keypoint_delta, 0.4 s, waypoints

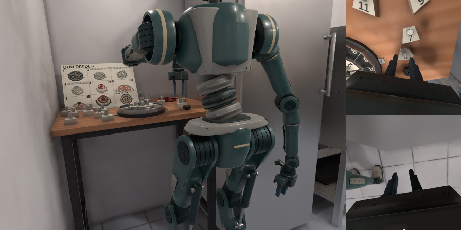R 535 689 1090, -11 97 22, 90 0 43, 30. L 29 168 1311, 0 100 -1, 100 0 -7, 30. Base. Camera 1131, -1 22 98, 100 4 0

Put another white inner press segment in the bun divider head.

R500500500 L505505501499501505499500502 B500500500
